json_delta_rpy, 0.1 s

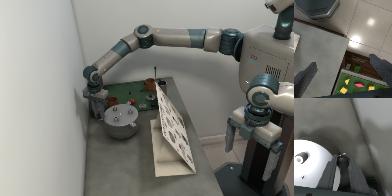R 682 -564 132, 0 -1 -100, 53 -85 1, 27. L 548 251 398, 0 0 -100, 0 100 0, 128. Base. Camera 1094 558 1050, -44 -69 -58, -82 57 -5

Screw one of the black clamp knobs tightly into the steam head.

{"right": {"position": {"x": 0.4, "y": 0.0, "z": 0.0}, "rotation": {"roll": 0.2, "pitch": 0.1, "yaw": 5.2}, "grip": 0.00}}
